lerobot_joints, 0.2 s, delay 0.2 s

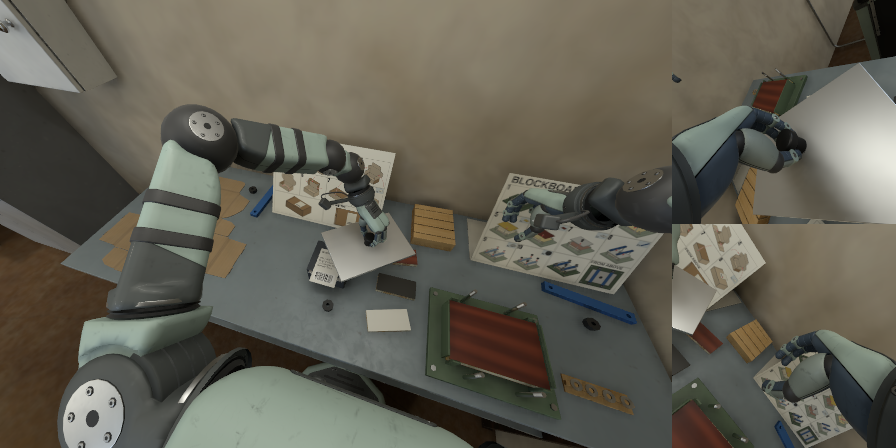R joints 157 50 44 120 57 -10 -33, 475 -235 345, -1 0 -100, 98 18 -1, 33, tips 13 16 105, 20 62 105, 5 62 106, -8 34 55. L joints 118 17 44 87 16 -50 -113, 474 32 189, 1 0 -100, 45 90 1, 13, tips 12 -26 104, 21 -54 106, 5 -49 104, -8 -36 47. Torso joints 820. Base. Head 17 53. Camera 128 21 695, 58 18 -80, 29 -96 0
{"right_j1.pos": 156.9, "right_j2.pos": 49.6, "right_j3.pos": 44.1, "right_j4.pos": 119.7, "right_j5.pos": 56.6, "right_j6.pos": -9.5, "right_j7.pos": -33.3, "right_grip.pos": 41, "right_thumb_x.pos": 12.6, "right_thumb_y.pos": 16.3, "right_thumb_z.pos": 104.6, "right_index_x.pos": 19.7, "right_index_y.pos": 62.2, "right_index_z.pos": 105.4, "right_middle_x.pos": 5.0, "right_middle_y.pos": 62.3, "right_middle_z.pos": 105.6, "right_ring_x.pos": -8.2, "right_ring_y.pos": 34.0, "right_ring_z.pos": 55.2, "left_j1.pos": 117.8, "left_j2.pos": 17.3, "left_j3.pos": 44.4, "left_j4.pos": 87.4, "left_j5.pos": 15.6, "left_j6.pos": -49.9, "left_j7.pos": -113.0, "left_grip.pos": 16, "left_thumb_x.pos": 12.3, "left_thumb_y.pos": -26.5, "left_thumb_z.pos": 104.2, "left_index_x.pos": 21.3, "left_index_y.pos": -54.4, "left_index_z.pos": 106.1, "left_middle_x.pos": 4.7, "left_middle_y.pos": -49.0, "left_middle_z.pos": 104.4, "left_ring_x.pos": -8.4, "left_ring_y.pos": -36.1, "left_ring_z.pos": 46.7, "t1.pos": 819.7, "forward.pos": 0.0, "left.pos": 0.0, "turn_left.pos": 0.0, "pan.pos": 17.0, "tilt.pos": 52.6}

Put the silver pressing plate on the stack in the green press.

{"right_j1.pos": 157.0, "right_j2.pos": 49.6, "right_j3.pos": 44.2, "right_j4.pos": 120.0, "right_j5.pos": 56.6, "right_j6.pos": -9.5, "right_j7.pos": -33.1, "right_grip.pos": 42, "right_thumb_x.pos": 12.7, "right_thumb_y.pos": 15.5, "right_thumb_z.pos": 104.6, "right_index_x.pos": 19.7, "right_index_y.pos": 62.3, "right_index_z.pos": 105.4, "right_middle_x.pos": 5.0, "right_middle_y.pos": 62.4, "right_middle_z.pos": 105.6, "right_ring_x.pos": -8.2, "right_ring_y.pos": 34.0, "right_ring_z.pos": 55.3, "left_j1.pos": 115.5, "left_j2.pos": 4.3, "left_j3.pos": 46.8, "left_j4.pos": 74.2, "left_j5.pos": 13.5, "left_j6.pos": -58.8, "left_j7.pos": -112.7, "left_grip.pos": 0, "left_thumb_x.pos": 16.3, "left_thumb_y.pos": -45.5, "left_thumb_z.pos": 97.2, "left_index_x.pos": 17.3, "left_index_y.pos": -38.4, "left_index_z.pos": 100.1, "left_middle_x.pos": 4.7, "left_middle_y.pos": -44.6, "left_middle_z.pos": 102.5, "left_ring_x.pos": -8.4, "left_ring_y.pos": -35.8, "left_ring_z.pos": 46.7, "t1.pos": 820.0, "forward.pos": 0.0, "left.pos": 0.0, "turn_left.pos": 0.0, "pan.pos": 17.0, "tilt.pos": 52.6}
